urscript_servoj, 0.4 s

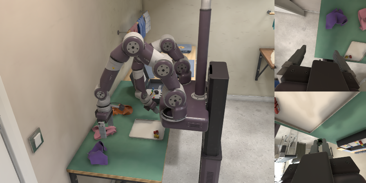R joints -12 31 66 87 -46 31 4, 232 -238 99, -34 -45 -83, 81 -59 -1, 16. L joints 14 19 17 114 0 30 -14, 391 268 291, 0 0 -100, 0 -100 0, 94. Torso joints 904. Base. Camera -45 1204 1040, 24 -85 -47, -97 -24 -6
servoj([-0.2011, 0.5489, 1.1534, 1.5122, -0.8007, 0.5419, 0.0751]) # right
rq_move(211) # right
servoj([0.2367, 0.3384, 0.3032, 1.9839, 0.0025, 0.5175, -0.2389]) # left
rq_move(0) # left
set_torso([0.904])
set_base([0.000, 0.000, 0.0000])

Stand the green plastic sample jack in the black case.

servoj([0.0680, 0.4737, 1.1328, 1.5693, -0.7735, 0.4349, 0.0262]) # right
rq_move(229) # right
servoj([0.2360, 0.3370, 0.3035, 1.9853, 0.0007, 0.5164, -0.2366]) # left
